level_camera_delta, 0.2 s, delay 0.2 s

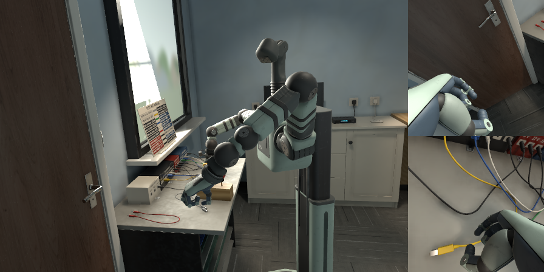R -35 690 1670, 10 85 -52, -46 51 73, 10, tips 14 23 91, 14 56 92, 6 36 62, -8 34 55. L -56 433 828, 0 99 17, 100 0 -1, 13, tips 14 -21 91, 14 -58 92, 6 -37 62, -8 -34 56. Base. Camera 739, -2 25 97, 100 8 0

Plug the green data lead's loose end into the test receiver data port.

R506513510518483554498t500501500i500498500m500500500r500500501 L501500500500500500501t500500500i500500500m500501499r499500501 B500500500
